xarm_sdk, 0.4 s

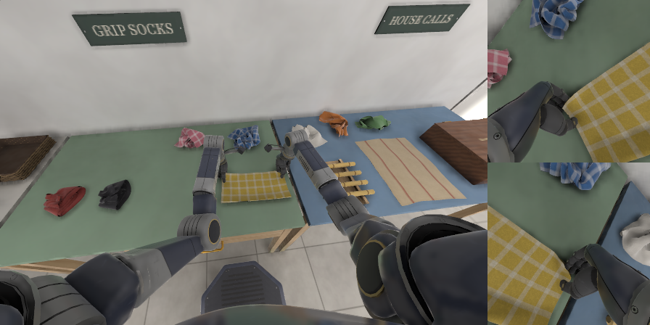R 534 -246 822, -47 2 -88, 88 -3 -47, 20, tips 15 29 124, 21 64 125, 4 64 125, -13 65 122, -28 68 109. L 541 34 824, -47 2 -88, -88 3 47, 21, tips 15 -29 124, 21 -65 125, 4 -65 125, -13 -65 122, -27 -67 109. Base. Camera 109 -10 1492, 61 -7 -79, -12 -99 0
right.set_servo_cartesian([534.3, -245.6, 821.8, -151.9, 0.0, 88.0])
right.set_gripper_position(179)
right.move_thumb(15.1, 28.7, 124.3)
right.move_index(21.2, 63.6, 125.3)
right.move_middle(4.0, 64.2, 125.2)
right.move_ring(-12.6, 65.4, 121.9)
right.move_little(-27.6, 67.6, 109.1)
left.set_servo_cartesian([541.4, 33.9, 823.9, 151.9, 0.2, -92.0])
left.set_gripper_position(184)
left.move_thumb(15.1, -29.0, 124.4)
left.move_index(20.9, -64.9, 125.4)
left.move_middle(4.1, -64.8, 125.0)
left.move_ring(-12.6, -65.2, 121.8)
left.move_little(-27.3, -67.5, 109.5)
base.move(0.0, 0.0, 0.0)

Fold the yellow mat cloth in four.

right.set_servo_cartesian([535.4, -245.2, 821.1, -151.8, 0.0, 88.0])
right.set_gripper_position(199)
right.move_thumb(15.6, 28.1, 123.8)
right.move_index(21.1, 66.6, 125.5)
right.move_middle(4.0, 66.2, 125.2)
right.move_ring(-12.6, 65.5, 121.8)
right.move_little(-27.1, 67.5, 108.7)
left.set_servo_cartesian([543.6, 35.1, 824.2, 151.9, 0.2, -92.0])
left.set_gripper_position(186)
left.move_thumb(15.0, -29.1, 124.4)
left.move_index(21.4, -64.6, 125.4)
left.move_middle(3.7, -65.2, 125.8)
left.move_ring(-12.6, -65.3, 122.0)
left.move_little(-27.3, -67.4, 109.7)
base.move(0.0, 0.2, 0.0)
